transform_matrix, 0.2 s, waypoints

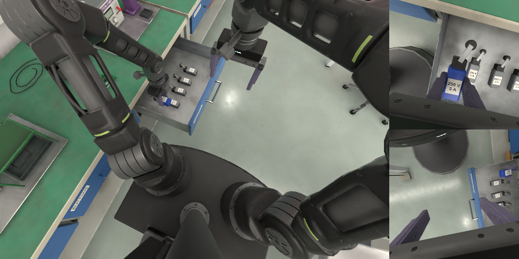R 387 58 1067, 0 0 -100, 0 100 0, 110. L 372 343 767, -1 0 -100, 100 2 -1, 33. Camera 23 24 1524, 33 14 -93, 40 -92 0
right matrix: -1.000 0.000 -0.002 0.387 0.000 1.000 -0.002 0.058 0.002 -0.002 -1.000 1.067; gripper: 0.110
left matrix: -0.016 1.000 -0.009 0.372 1.000 0.016 -0.004 0.343 -0.004 -0.009 -1.000 0.767; gripper: 0.033

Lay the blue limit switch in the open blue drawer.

right matrix: -1.000 0.000 -0.001 0.387 0.000 1.000 -0.001 0.058 0.001 -0.001 -1.000 1.067
left matrix: 0.000 1.000 -0.002 0.369 1.000 0.000 -0.001 0.336 -0.001 -0.002 -1.000 0.735; gripper: 0.000
